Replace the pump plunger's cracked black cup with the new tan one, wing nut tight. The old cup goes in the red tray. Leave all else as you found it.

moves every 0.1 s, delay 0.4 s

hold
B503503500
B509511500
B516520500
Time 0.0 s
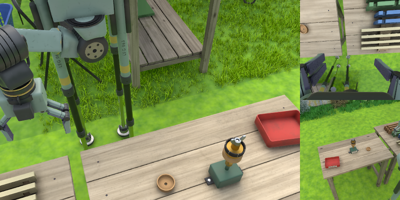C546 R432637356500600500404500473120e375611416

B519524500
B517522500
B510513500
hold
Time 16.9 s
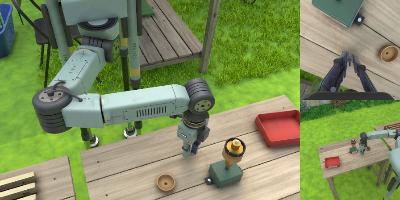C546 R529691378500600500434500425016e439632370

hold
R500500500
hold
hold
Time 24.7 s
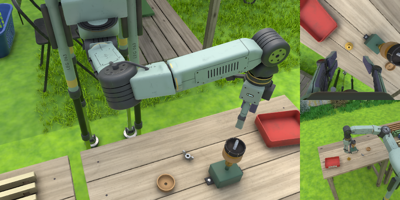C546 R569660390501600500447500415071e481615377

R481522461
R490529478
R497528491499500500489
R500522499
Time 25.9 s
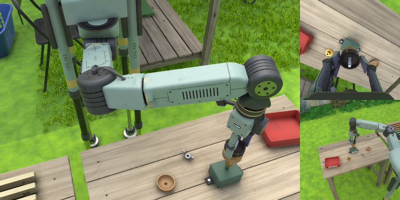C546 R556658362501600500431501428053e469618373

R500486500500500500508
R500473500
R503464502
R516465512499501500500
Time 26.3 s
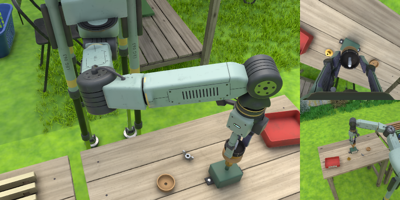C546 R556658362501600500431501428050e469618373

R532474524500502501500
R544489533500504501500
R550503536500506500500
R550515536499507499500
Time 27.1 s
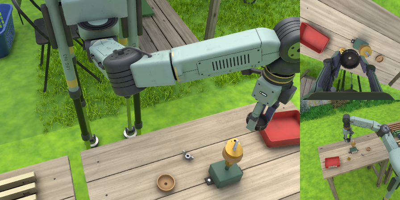C546 R572642374500600500427500432051e487610381

R544537532500506499500
R542538531
R540538529
R532538523
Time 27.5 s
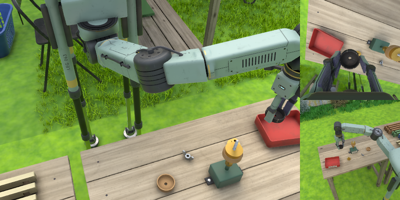C546 R591653388500600500419500441051e504615388

R523537516
R513531508
R506521504
R501510501
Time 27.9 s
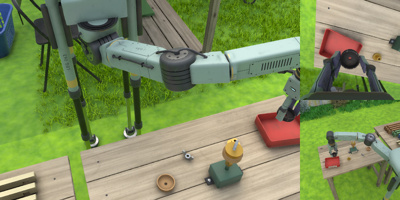C546 R608669401500600500416500445051e519623399

R500504500
hold
hold
R499508500
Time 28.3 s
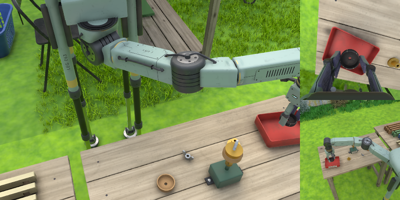C546 R615680406500600500416500445051e525629403

R499517500
R499526500
R499527501500499500500
R499522501
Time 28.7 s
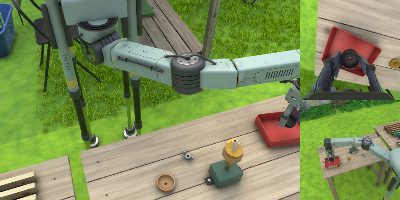C546 R615682406500600500416500445051e525630402

R499515501
R500506500
R500502500
hold
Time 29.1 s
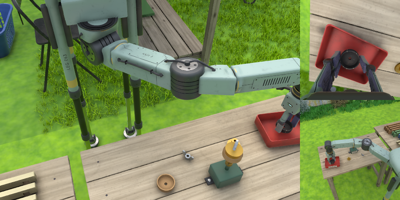C546 R615691406500600500417500445051e524634400

hold
R500501500500500500511
hold
hold
hold
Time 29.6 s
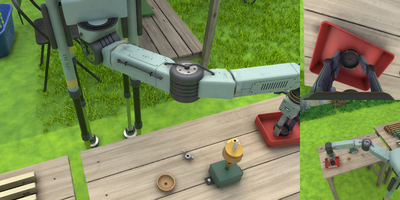C546 R614695406500600500417500444051e524636400

hold
hold
R500495500
R500487500
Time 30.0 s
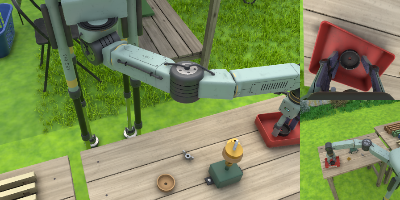C546 R614695406500600500417500444062e524636400

R500475500
R499463500
R485460498
R461469494
R441484489500500501513
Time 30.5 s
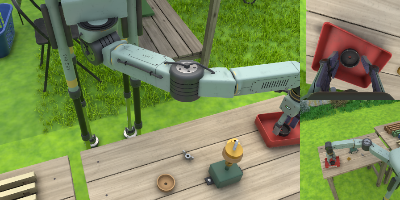C546 R614692406501600500417500444062e524635400

R431494488501499501500e436487454
R429501489501498501500e434490460
R427502489501498501500
R426503487500497501500
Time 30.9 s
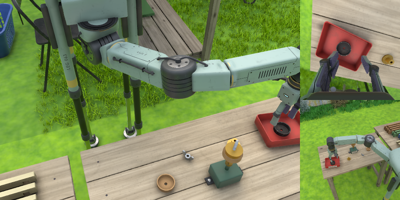C546 R605678405501600499417500444062e518627396

R428502485501497501500
R429502483501496501500
R430501480501496501500
R433501475500496501500
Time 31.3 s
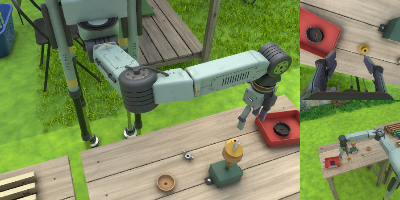C546 R576678400501600500418501442075e492623379

R435501468501497502500
R440501461501497502500
R447501453
R453502448500498501500
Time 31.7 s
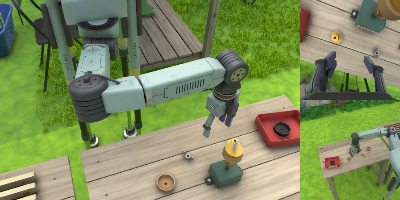C546 R548678392502600499422501438075e463622371

R457503444
R464509448
R474519460
R484525474
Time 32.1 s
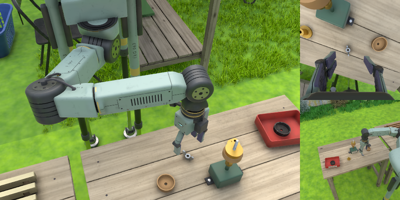C546 R525678375501600500424501435075e437626372

R493524488
R498517497
hold
hold
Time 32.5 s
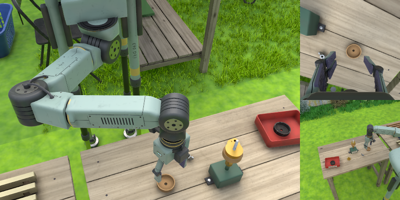C546 R513682358500600500425501434075e424631374

hold
R500507501
R500515501500499500489
R500517500
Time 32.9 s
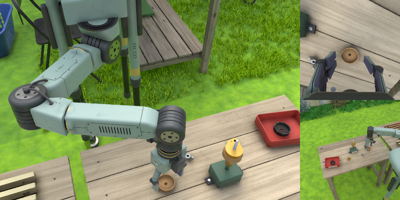C546 R511689354500600500425500434075e423634374

R500514500500500500475
R500509500
hold
R500502500
hold
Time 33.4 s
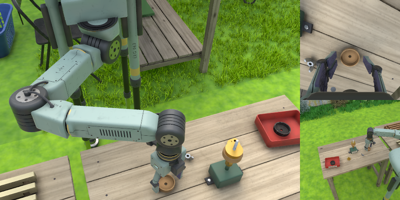C546 R511693355500600500425500434068e423636374

R500497500
R500489500500500500496
R500475500
R500462500
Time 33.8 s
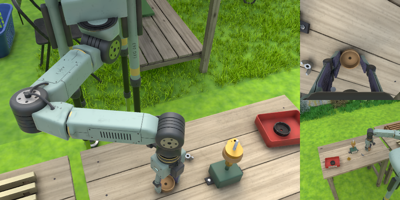C546 R511695355500600500425500434052e422637374

R500450500
R501441500
R502436501500498500500
R506434501500496500500
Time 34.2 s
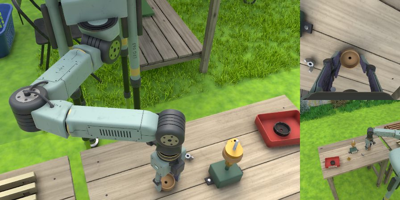C546 R511691355500600500425500434051e423635374

R514438502500493500500
R525444503500489501500
R542463506500486501500
R557483508500484500500
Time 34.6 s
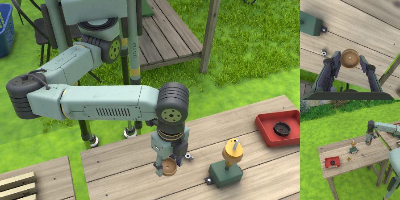C546 R511668355500600500426500433051e425624376

R566496510500485500500
R564500509500487500500
R558501509499491499500
R549503507499495499500
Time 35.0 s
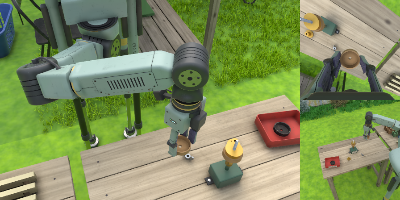C546 R518647356500600500434500425051e437613376

R534506505
R522507503
R510506500
hold
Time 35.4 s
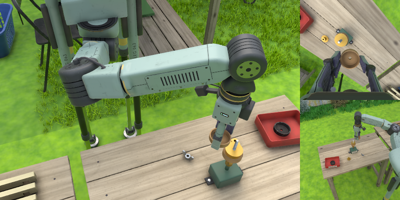C546 R546644360500600501451500413051e462612374

hold
hold
R500503501
R500506501
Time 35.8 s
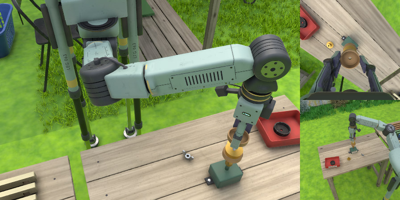C546 R556646362500600500452500412051e471613375

R500510500
R500513500
R500519500
R500524500
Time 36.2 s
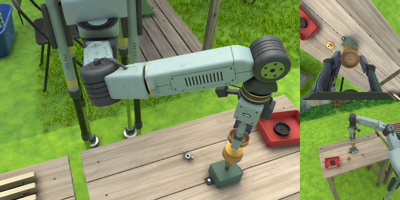C546 R556647362500600500452500412051e471613375

R500521500
R500512500
R500504500
hold
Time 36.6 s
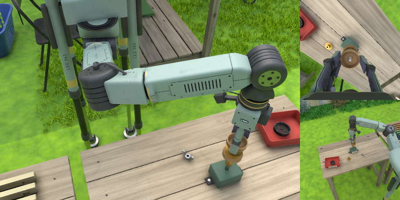C546 R556653362500600500452500412051e470616374

hold
R500501500500500500511
hold
hold
hold
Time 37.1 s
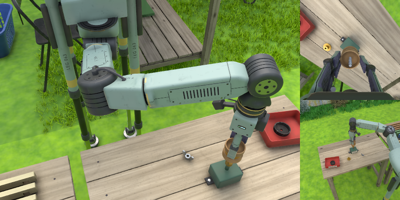C546 R556658362500600500452500412051e469619373

hold
hold
R500496500
R500488500
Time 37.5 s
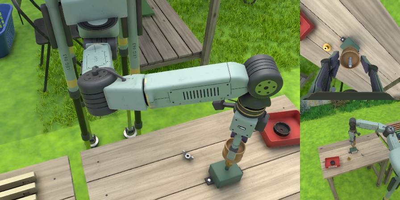C546 R556658362500600500452500412062e469619373

R500475501
R502462503
R508463516500500500482
R518476538
R525494553
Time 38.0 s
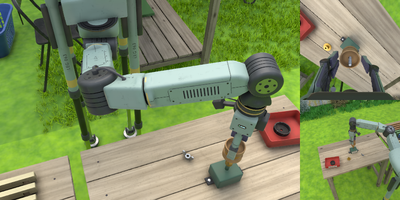C546 R556657362500600500452500412062e469618373

R526511557e521496507
R522529548
R515547534
R509561520
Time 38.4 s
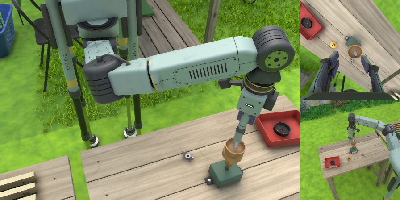C546 R558644366501600500452500412060e474611377

R505565510
R502564505
R501556501
R500543500
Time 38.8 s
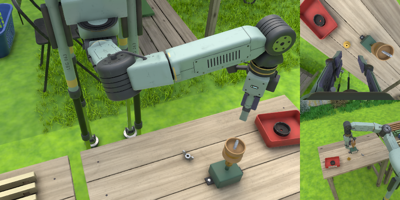C546 R568653388500600499452499412044e481613378

R500530500
R500518500
hold
hold
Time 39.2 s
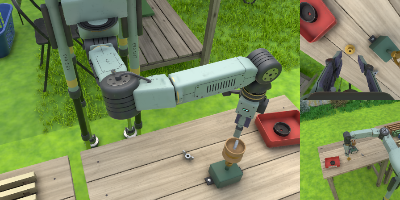C546 R570678391500600500452500412044e481625374

hold
R500506500
R500512500500500500487
R499514500
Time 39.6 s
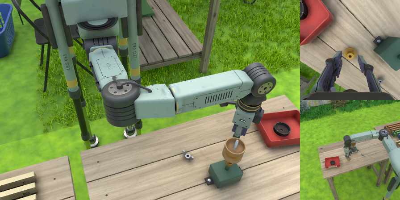C546 R570687391500600500452500412044e481629373

R499511500500500500472
R500507499
hold
R500501500
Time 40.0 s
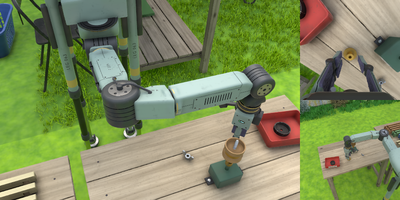C546 R570689391500600500452500412042e481630373

R500501500
R500495500
R500487500500500500490
R500474500
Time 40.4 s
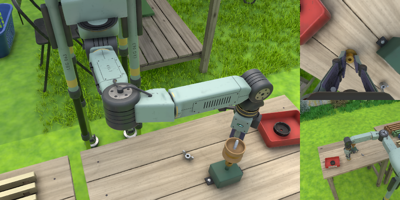C546 R570692391500600500452500412020e481631372

R500462500
R500449500
R500440500
R499435498
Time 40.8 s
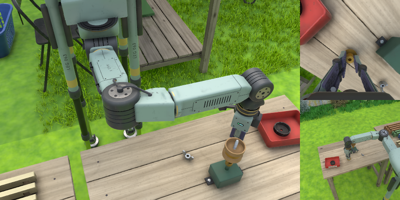C546 R570691391500600500452500412020e481630373

R498435495
R494437487
R490444477
R482461462
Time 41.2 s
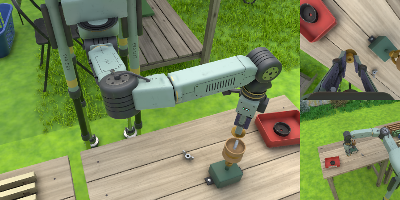C546 R569671391501600500452500412020e481621375

R477482451
R476497449
R480502455
R486504469
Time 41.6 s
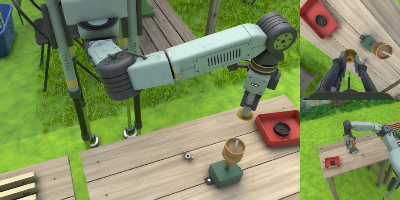C546 R567646386501600500452500412020e481610379

R491506481
R496505492
hold
R500500500
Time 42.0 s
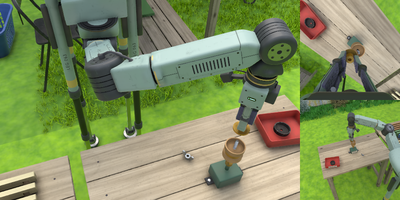C546 R559641367501600500452501412020e474611377

hold
R500500500
R500503500
R500506500
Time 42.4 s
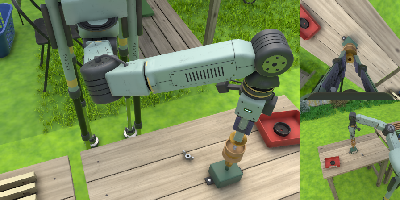C546 R556643362500600500452500412020e472612376

R500509500
R500512500
R500517500
R500520500
R500517500
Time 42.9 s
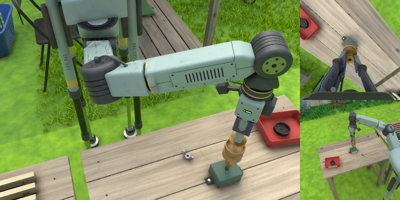C546 R556644362500600500452500412020e472612376

R500511500
hold
hold
R500501500
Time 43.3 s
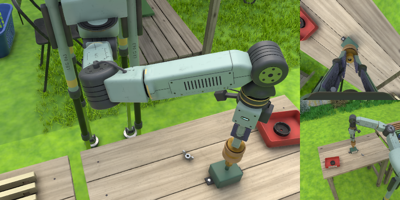C546 R556651362500600500452500412020e470615374

hold
R500501500500500500510
R500501500500500500508
hold
hold
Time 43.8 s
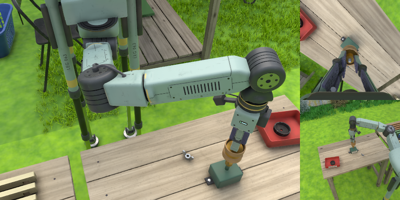C546 R556653362500600500452500412020e470617374

R500498500
R500492500
R499484501
R493474505
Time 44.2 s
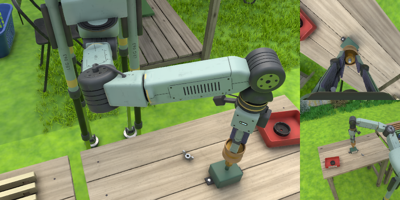C546 R556654362500600500452500412028e470617374

R484470510500501500510e488483505
R468479519500503500500e469485503
R455493528500506500500
R450512531501509500500
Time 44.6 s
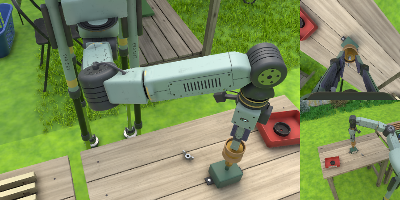C546 R556649362500600500452500412028e470616374

R456528527501510501500
R468545520501510501500
R480557513501510501500
R489563507501507500500
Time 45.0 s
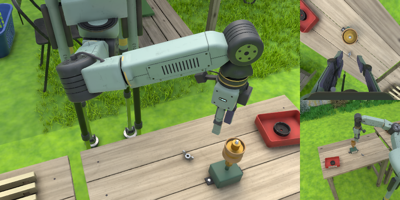C546 R542643371501600499447500415038e458610375

R495563503501504500500
R498557501501502500500
R500547500
R500533500
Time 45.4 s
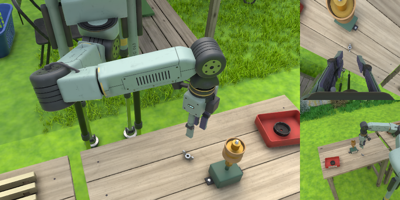C546 R530662378500600499436499424038e442616374

R500522500
R500510500
hold
R500500500
